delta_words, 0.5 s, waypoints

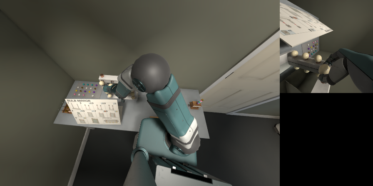R -236 643 404, -8 66 75, -100 -3 -8, 30, tips 14 24 124, 20 69 125, 4 69 125. Base. Head 12 62. Camera 950, 0 88 47, 100 0 0

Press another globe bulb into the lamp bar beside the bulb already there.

R right 1 away 10 cw 1 close 14t504531489i500480494m500490497 B500500500
